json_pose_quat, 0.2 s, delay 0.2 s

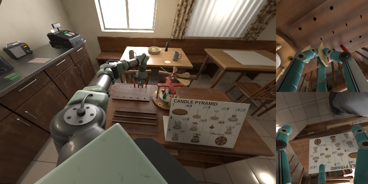R 402 -205 391, 0 0 -100, 0 100 0, 142, tips 0 -82 147, 71 41 147, -71 41 147. L 534 526 129, -4 5 -100, -68 73 6, 1, tips 0 10 147, 6 -5 146, -6 -4 145. Base. Head 48 44. Camera 82 62 668, 48 53 -70, 74 -67 0
{"right": {"position": [0.402, -0.205, 0.391], "rotation": [0.001, 0.000, -1.000, 0.000], "gripper": 0.142, "thumb": [0.000, -0.082, 0.147], "index": [0.071, 0.041, 0.147], "middle": [-0.071, 0.041, 0.147]}, "left": {"position": [0.534, 0.526, 0.129], "rotation": [0.011, 0.368, -0.929, -0.029], "gripper": 0.001, "thumb": [0.000, 0.010, 0.147], "index": [0.006, -0.005, 0.146], "middle": [-0.006, -0.004, 0.145]}, "base": [0.000, 0.000, 0.000], "head": [0.834, 0.775]}

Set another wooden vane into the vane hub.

{"right": {"position": [0.403, -0.204, 0.391], "rotation": [0.002, 0.000, -1.000, 0.000]}, "left": {"position": [0.533, 0.526, 0.155], "rotation": [0.011, 0.367, -0.930, -0.029], "gripper": 0.000, "thumb": [0.000, 0.000, 0.142], "index": [-0.001, 0.004, 0.140], "middle": [0.001, 0.005, 0.139]}}
